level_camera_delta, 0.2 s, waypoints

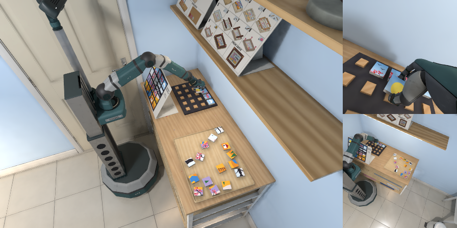R 161 1162 1253, -6 98 21, 99 4 12, 30, tips 15 15 124, 15 76 125, 6 44 67. Base. Camera 1227, -4 76 65, 100 6 0

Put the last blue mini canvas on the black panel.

R500500570498488500485t500504500i500496499m500500500 B500500500
